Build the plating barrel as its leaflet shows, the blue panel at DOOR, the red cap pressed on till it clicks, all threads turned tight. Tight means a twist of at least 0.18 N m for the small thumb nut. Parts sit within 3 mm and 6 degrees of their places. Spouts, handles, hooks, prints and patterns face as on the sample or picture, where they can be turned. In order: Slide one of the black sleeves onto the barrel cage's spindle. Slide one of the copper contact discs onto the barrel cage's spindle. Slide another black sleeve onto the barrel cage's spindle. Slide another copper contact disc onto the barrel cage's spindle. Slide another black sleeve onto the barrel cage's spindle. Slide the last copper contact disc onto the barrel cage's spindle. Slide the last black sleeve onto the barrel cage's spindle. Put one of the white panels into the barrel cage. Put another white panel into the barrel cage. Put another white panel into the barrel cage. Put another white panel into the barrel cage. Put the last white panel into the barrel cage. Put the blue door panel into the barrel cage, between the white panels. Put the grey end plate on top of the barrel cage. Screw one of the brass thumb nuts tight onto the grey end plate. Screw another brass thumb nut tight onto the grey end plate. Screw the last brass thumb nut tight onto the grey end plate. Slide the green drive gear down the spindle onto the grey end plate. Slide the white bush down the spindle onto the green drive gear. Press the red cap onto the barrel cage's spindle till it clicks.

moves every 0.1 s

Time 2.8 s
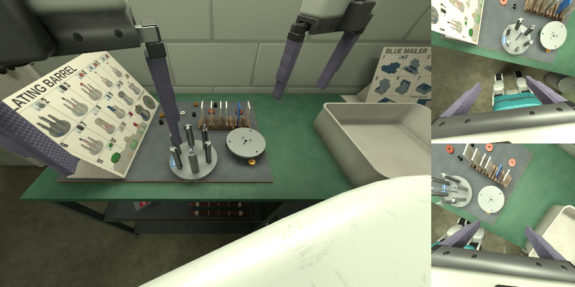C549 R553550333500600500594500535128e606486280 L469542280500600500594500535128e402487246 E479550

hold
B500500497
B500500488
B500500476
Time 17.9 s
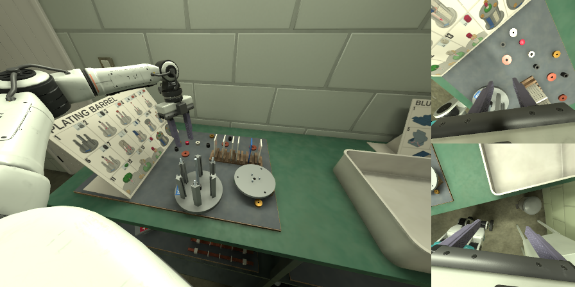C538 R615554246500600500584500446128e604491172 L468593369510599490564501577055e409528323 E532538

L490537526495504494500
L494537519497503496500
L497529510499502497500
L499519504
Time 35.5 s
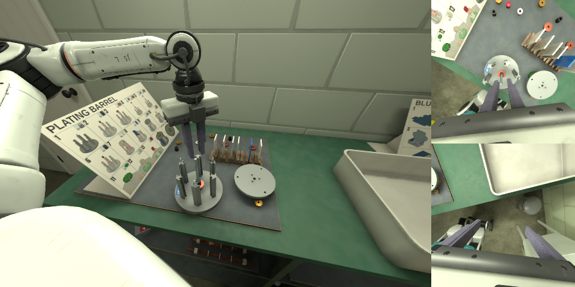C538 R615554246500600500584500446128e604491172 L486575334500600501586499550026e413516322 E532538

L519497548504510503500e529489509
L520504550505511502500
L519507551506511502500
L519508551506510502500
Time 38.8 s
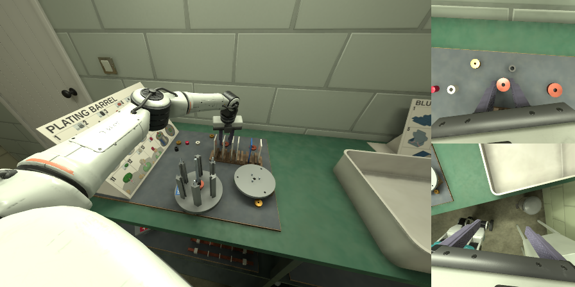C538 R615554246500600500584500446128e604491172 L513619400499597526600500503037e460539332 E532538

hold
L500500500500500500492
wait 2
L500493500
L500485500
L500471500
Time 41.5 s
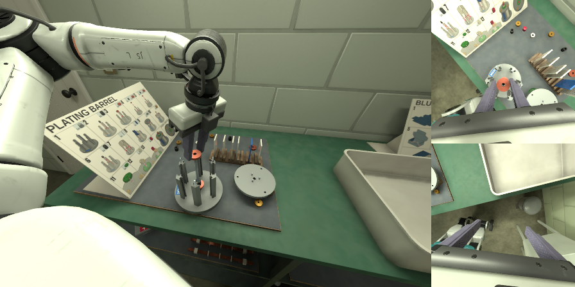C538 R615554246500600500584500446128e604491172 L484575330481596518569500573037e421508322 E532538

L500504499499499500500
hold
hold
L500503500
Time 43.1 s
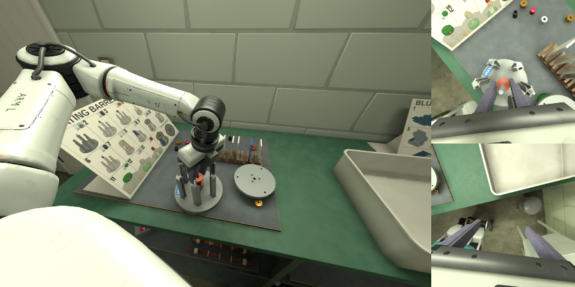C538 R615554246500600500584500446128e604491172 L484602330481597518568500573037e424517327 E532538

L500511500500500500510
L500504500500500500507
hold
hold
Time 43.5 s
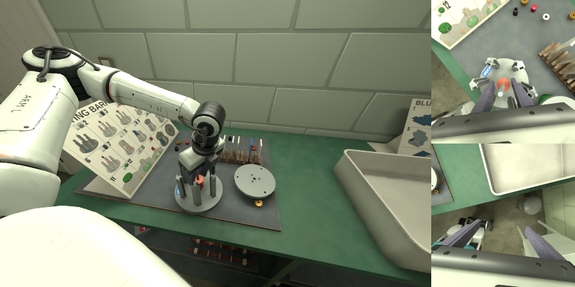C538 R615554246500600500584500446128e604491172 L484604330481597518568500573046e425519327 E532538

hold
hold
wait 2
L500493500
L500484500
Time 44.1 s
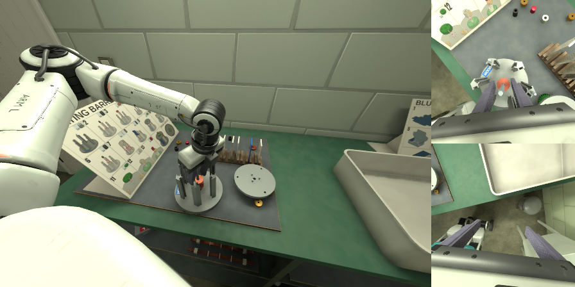C538 R615554246500600500584500446128e604491172 L484602330481597518568500573044e425518327 E532538

L500472500
L499462500
L499458499e494481491
L499458501500500500491
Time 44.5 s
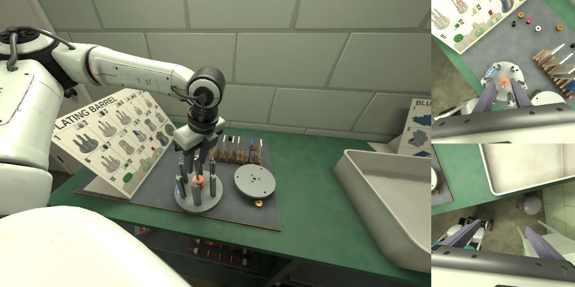C538 R615554246500600500584500446128e604491172 L484587330481597518568500573044e422512324 E532538

L493465512499500499500
L486476525498500498500
L480495535497500497500
L477510541496500496500
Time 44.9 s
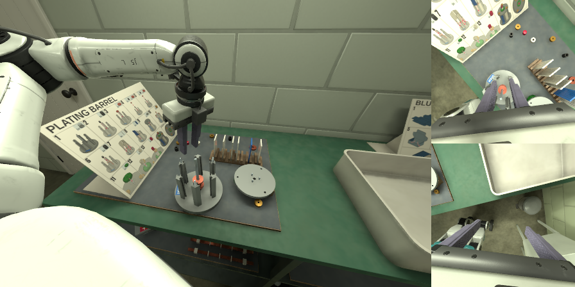C538 R615554246500600500584500446128e604491172 L477578342486598514568500573035e414513321 E532538

L476517543496500497500
L476518544497500497500
L476518544498500496500e488513497
L475518543497500496500e492510498
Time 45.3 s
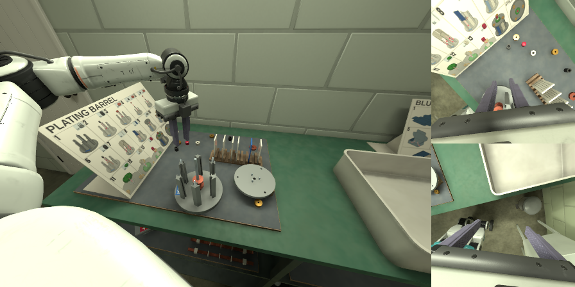C538 R615554246500600500584500446128e604491172 L466585361491599508568500573035e407521320 E532538

L476518543497500496500e497510501
L476520543498500496500e501508503
L477523542498500496500
L480527539498500497500
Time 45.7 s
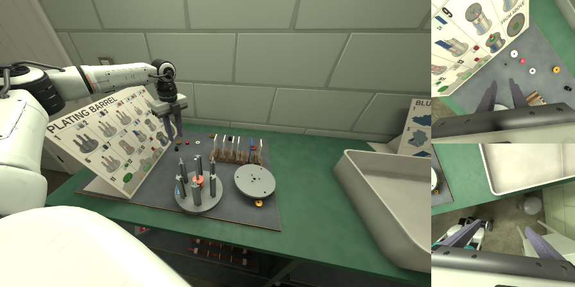C538 R615554246500600500584500446128e604491172 L456595380498600502568500573035e407525321 E532538

L484533531498501498500
L489536523499501498500
L495530514
L499520506
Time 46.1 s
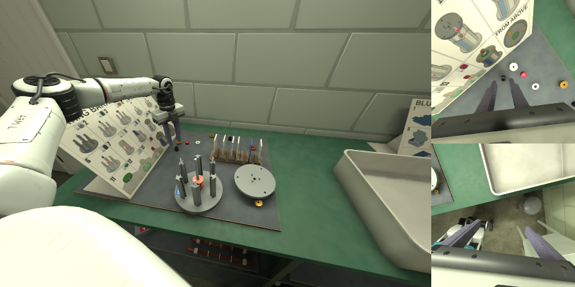C538 R615554246500600500584500446128e604491172 L451608388500600499569500573035e412531325 E532538

L501509501
hold
hold
hold
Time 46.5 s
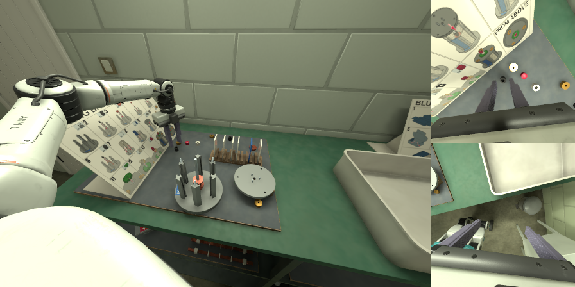C538 R615554246500600500584500446128e604491172 L451610388500600500569500573035e412531325 E532538

L500505500
L499510500500499500500
L499515500
L500517500
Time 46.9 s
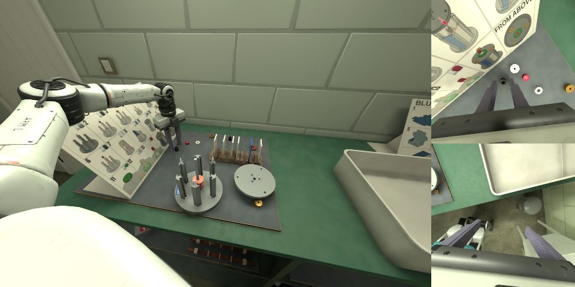C538 R615554246500600500584500446128e604491172 L451615388500600500568500573035e412533325 E532538

L501514500
L501508500
L500504500
hold
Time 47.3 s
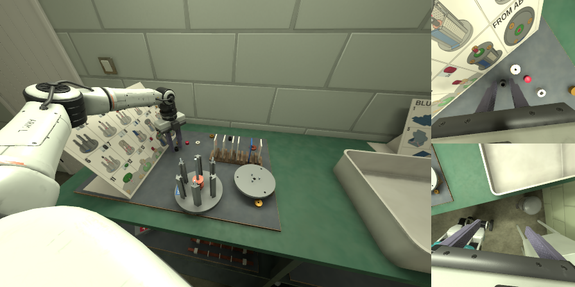C538 R615554246500600500584500446128e604491172 L451619388500600500568500573035e413534326 E532538

hold
L500500500500500500478
hold
hold
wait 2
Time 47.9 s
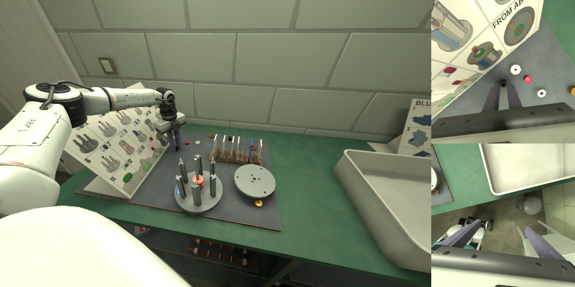C538 R615554246500600500584500446128e604491172 L451619388500600500568500573018e413534326 E532538

hold
hold
L500500500500500500493
L500500500500500500504
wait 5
L500493500
L500486500
L501475498
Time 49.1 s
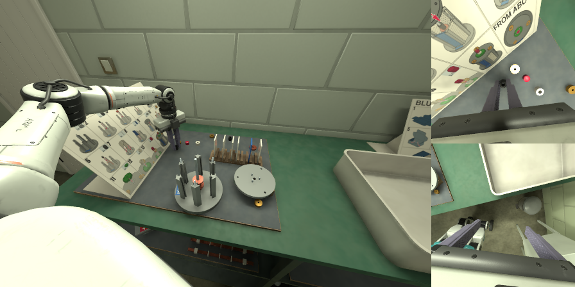C538 R615554246500600500584500446128e604491172 L451615388500600500568500573018e412533326 E532538

L503466493
L509464483e491485493
L516467472
L520471465
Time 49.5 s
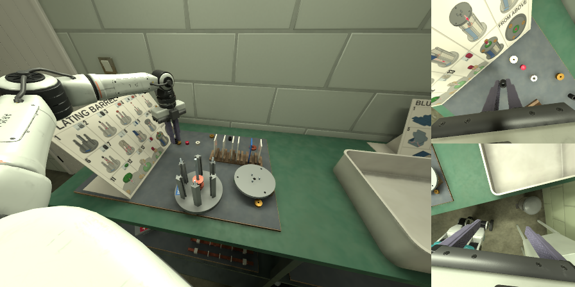C538 R615554246500600500584500446128e604491172 L454602383500600501568499573018e408528322 E532538

L521475463
L521477462
L521477461
L522477461
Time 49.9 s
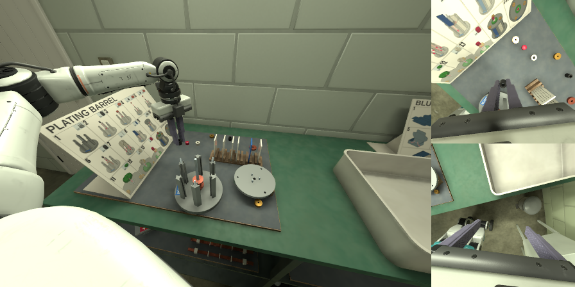C538 R615554246500600500584500446128e604491172 L465590364500600501568499573018e404525319 E532538

L522477462e501489498
L523477462e502487498
L522477462e505486499
L522476462
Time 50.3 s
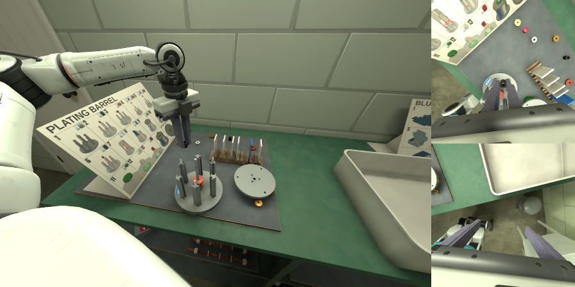C538 R615554246500600500584500446128e604491172 L474579347500600501568499573018e405520319 E532538

L522477462
L521484464
L518492467
L512501479
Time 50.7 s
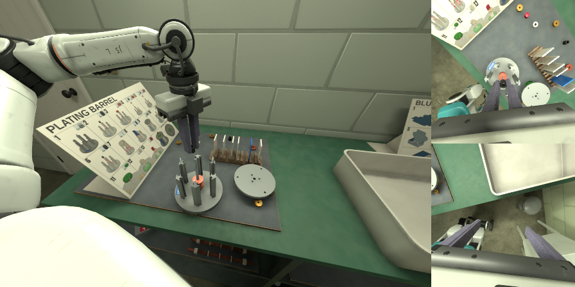C538 R615554246500600500584500446128e604491172 L483572331499600501568500573018e409515320 E532538

L506508491
L502507497
L500503500
hold
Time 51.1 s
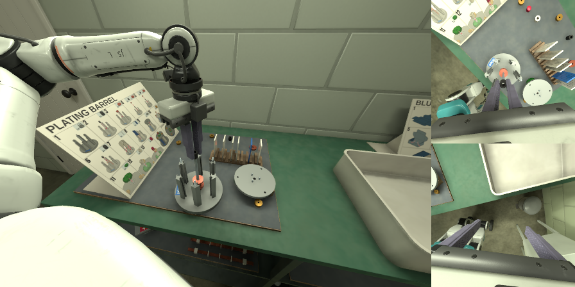C538 R615554246500600500584500446128e604491172 L484574329500600500568500573018e410515320 E532538

hold
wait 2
L500503500
L500506501
L500507501
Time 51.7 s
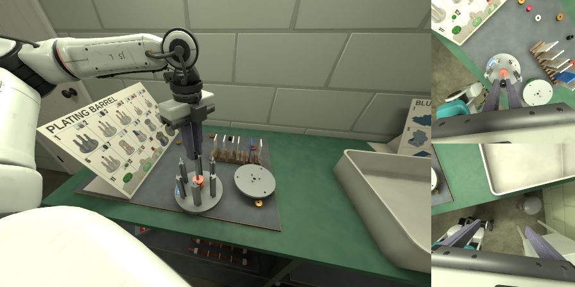C538 R615554246500600500584500446128e604491172 L484575329500600500568500573018e410516320 E532538

L500507500
L500510500
L500514500
L500520500
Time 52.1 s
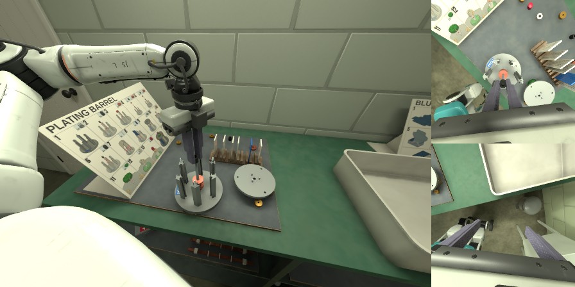C538 R615554246500600500584500446128e604491172 L484580329500600500568500573018e410517321 E532538

L500526500e498506501
L500529500e498505501
L500529500
L500528500
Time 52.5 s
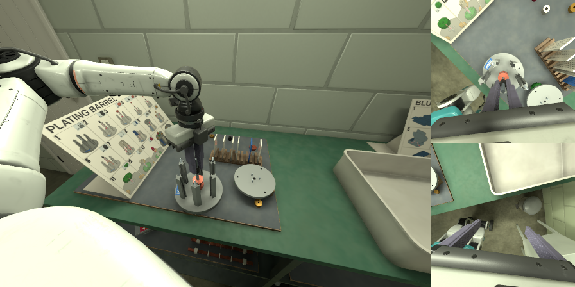C538 R615554246500600500584500446128e604491172 L484592329500600500568500573018e410520322 E532538

L500526500
L500518500
L500510500500500499510
L500504500500500499506
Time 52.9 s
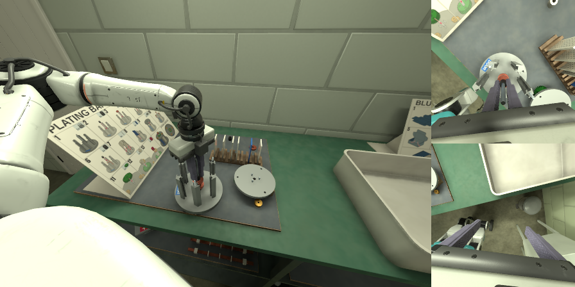C538 R615554246500600500584500446128e604491172 L484601329500600500568500573018e410523323 E532538

L500501500
hold
hold
hold
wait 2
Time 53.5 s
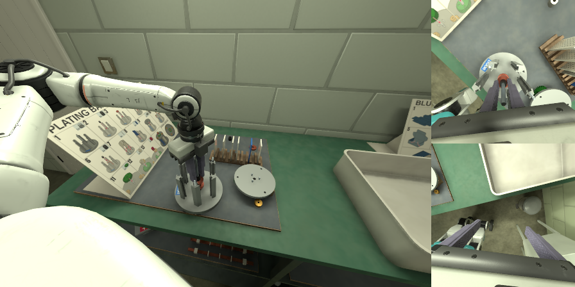C538 R615554246500600500584500446128e604491172 L484601329501600500568500573024e410524323 E532538

L500493500
L500485500
L501475500
L500465500
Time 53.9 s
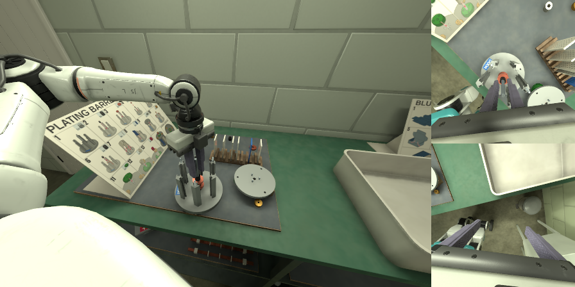C538 R615554246500600500584500446128e604491172 L484595329501600500568499573024e409522322 E532538

L500460500e501485496
L501460501500501501531e505483497
L509464509501505502500e515482501
L518472519502509503500
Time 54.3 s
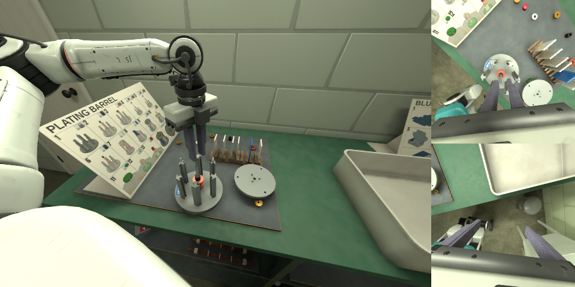C538 R615554246500600500584500446128e604491172 L487576332499600501572500569035e412515321 E532538

L527485528504513504500
L531498533505515504500
L533505535506516504500
L534506536506517503500e540495508
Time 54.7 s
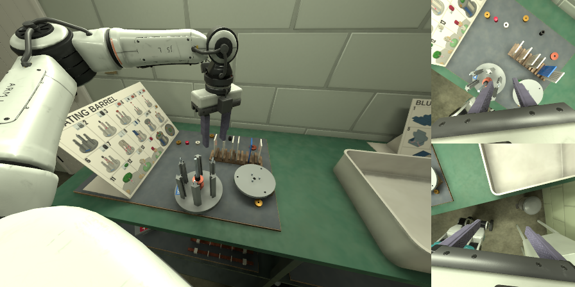C538 R615554246500600500584500446128e604491172 L501574346494599509586501551055e429511325 E532538

L535505536506517502500
L535505536507516502500
L535506537508516502500
L535506537508517502500
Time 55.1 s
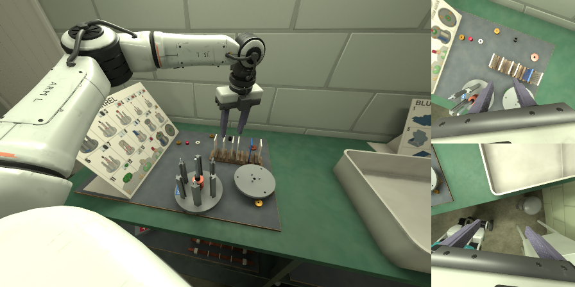C538 R615554246500600500584500446128e604491172 L515576360494598518595500531055e446511328 E532538

L535508537507517501500
L535510537507517500500
L536514536508517500500
L536518536508516500500
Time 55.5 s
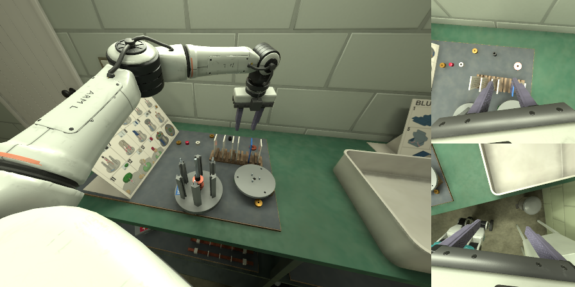C538 R615554246500600500584500446128e604491172 L532581377499595530600500503055e462516328 E532538

L534524535508515499500
L531529532507515499500
L526536527506513499500
L522541522505510499500
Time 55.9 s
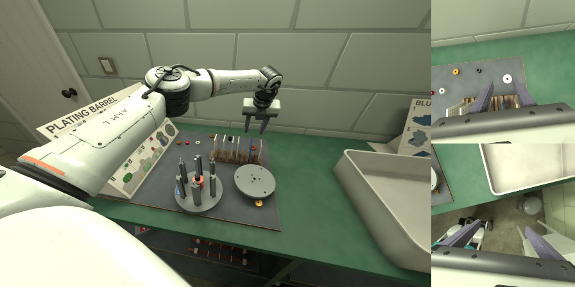C538 R615554246500600500584500446128e604491172 L545595389506593537598500483055e475527326 E532538

L516543516504507499500
L510541511503504499500
L504531506502502499500
L501519502
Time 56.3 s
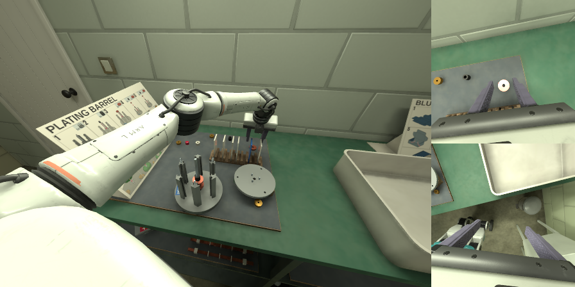C538 R615554246500600500584500446128e604491172 L549610393509592539597500477055e481538325 E532538

L500509501
hold
hold
hold
L499504500
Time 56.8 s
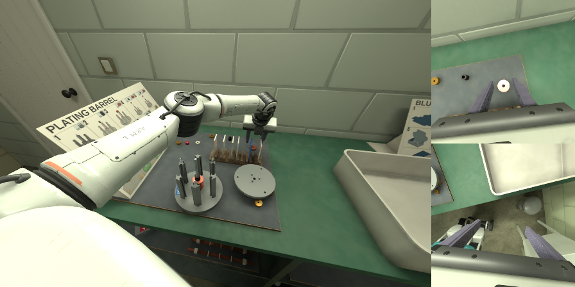C538 R615554246500600500584500446128e604491172 L549612393509591539597500477055e481539325 E532538

L499509499
L500513499
L500515500
L500512500
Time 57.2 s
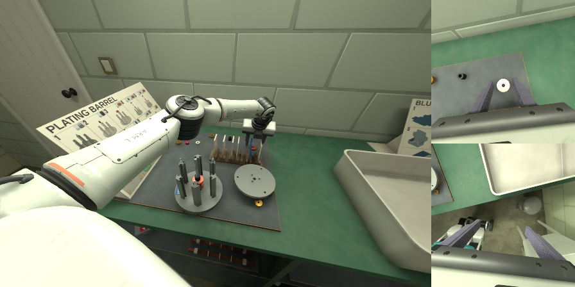C538 R615554246500600500584500446128e604491172 L549617393509591539597500477055e482542325 E532538

L500508500
hold
hold
L500499501500500500476
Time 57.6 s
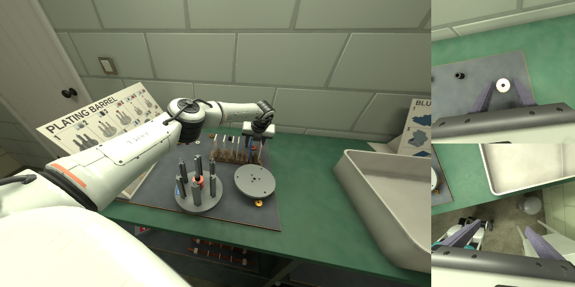C538 R615554246500600500584500446128e604491172 L549619393509591539597500477055e482543324 E532538

hold
hold
hold
hold
